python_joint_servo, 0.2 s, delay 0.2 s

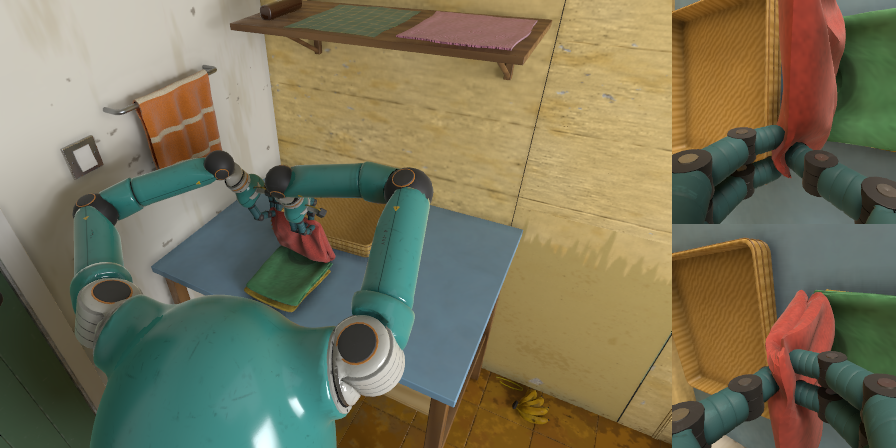R joints 131 38 -90 96 -101 80 102, 567 14 990, 52 -6 -85, -83 21 -52, 2, tips 0 -9 143, 12 10 145, -12 10 145. L joints 98 67 -58 104 -99 69 -137, 605 131 988, 45 -32 -83, -82 21 -52, 0, tips 0 8 143, 12 -7 146, -12 -8 145. Torso joints 412. Base. Camera -363 -314 1718, 77 21 -60, 24 -97 -4
right.servo_j([2.287, 0.672, -1.578, 1.682, -1.771, 1.395, 1.774])
right.gripper.move(0.002)
right.move_thumb(0.000, -0.009, 0.143)
right.move_index(0.012, 0.010, 0.145)
right.move_middle(-0.012, 0.010, 0.145)
left.servo_j([1.711, 1.173, -1.004, 1.809, -1.730, 1.205, -2.389])
left.gripper.move(0.000)
left.move_thumb(0.000, 0.008, 0.143)
left.move_index(0.012, -0.007, 0.146)
left.move_middle(-0.012, -0.008, 0.145)
torso.move(0.412)
base.move(0.000, 0.000, 0.000)

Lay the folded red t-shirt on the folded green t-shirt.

right.servo_j([2.293, 0.653, -1.587, 1.763, -1.806, 1.421, 1.872])
right.gripper.move(0.000)
right.move_thumb(0.000, 0.018, 0.126)
right.move_index(0.012, -0.012, 0.133)
right.move_middle(-0.012, -0.012, 0.134)
left.servo_j([1.663, 1.236, -0.994, 1.930, -1.767, 1.169, -2.326])
left.move_thumb(0.000, -0.003, 0.138)
left.move_index(0.012, 0.002, 0.142)
left.move_middle(-0.012, 0.000, 0.142)
